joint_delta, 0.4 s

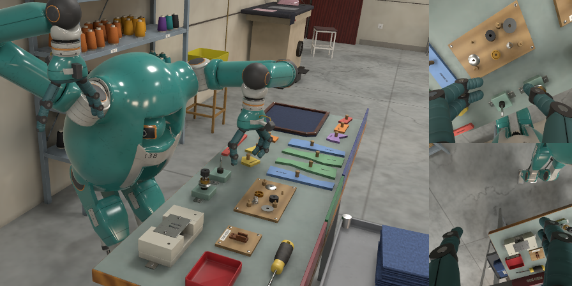R joints 79 139 -26 112 -44 105 109, 285 -419 1126, 0 0 -100, 0 100 0, 126, tips 0 -75 146, 12 74 147, -12 74 147. L joints 121 43 -68 94 -79 99 -25, 486 13 964, 0 -1 -100, -24 -97 1, 66, tips 0 48 146, 12 -35 137, -12 -35 137. Torso joints 381. Base. Camera 1158 -962 1495, -58 71 -39, 76 65 6

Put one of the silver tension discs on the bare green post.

L460542495492469491353476t500482484i500508494m500508494 B500500500
